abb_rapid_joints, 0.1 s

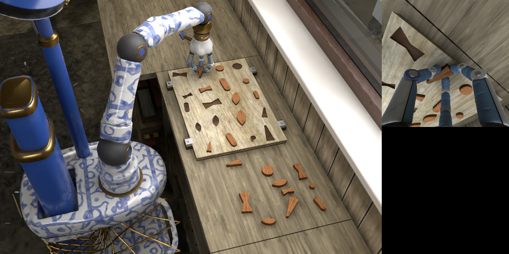R joints -58 29 -27 76 13 79 22, 446 328 833, -1 0 -100, 99 17 0, 23, tips 0 -19 147, 18 9 147, -16 10 147. Torso joints 273. Base. Camera 90 -921 1943, 16 64 -75, 97 -25 0
MoveAbsJ [-58.1,28.6,-27.1,75.8,13.2,78.7,21.6], vmax, fine, tool0;
g_MoveTo 22.5;
Set_thumb [0.0,-18.8,147.3];
Set_index [18.3,9.4,146.8];
Set_middle [-15.5,9.8,146.9];
Set_torso [273.5];
Set_base [0.0,0.0,0.0];

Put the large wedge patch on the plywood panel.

MoveAbsJ [-58.0,28.5,-27.0,75.6,13.1,79.0,21.7], vmax, fine, tool0;
g_MoveTo 26.8;
Set_thumb [0.0,-21.8,147.3];
Set_index [21.3,10.4,146.8];
Set_middle [-17.5,10.8,146.9];
Set_base [0.2,0.0,0.0];
